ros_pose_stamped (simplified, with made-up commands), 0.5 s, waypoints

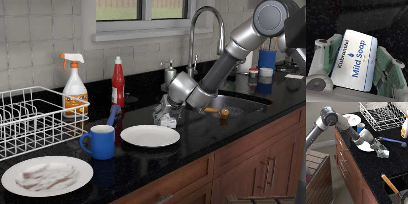R 855 362 31, 70 12 -70, 17 -99 0, 66. Camera -555 592 498, 95 -12 -27, -12 -99 3
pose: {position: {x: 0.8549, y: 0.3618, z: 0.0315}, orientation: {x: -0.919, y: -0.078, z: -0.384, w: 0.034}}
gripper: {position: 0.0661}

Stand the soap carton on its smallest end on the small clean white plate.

pose: {position: {x: 0.8267, y: 0.3742, z: 0.1076}, orientation: {x: -0.930, y: 0.126, z: -0.286, w: 0.191}}
gripper: {position: 0.0633}
